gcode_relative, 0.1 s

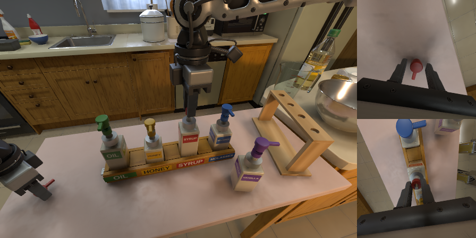R 418 -109 201, 0 0 -100, -100 -5 0, 21. L 379 309 22, 0 0 -100, 64 77 0, 44. Base. Camera 123 -18 425, 75 -16 -64, -21 -98 0

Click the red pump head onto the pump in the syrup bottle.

T1 G91 G1 X0.3 Y-0.3 Z-1.8 A0.0 B0.0 C0.0 S16.0
T2 G91 G1 X0.0 Y0.0 Z0.0 A0.0 B0.0 C0.0 S17.8
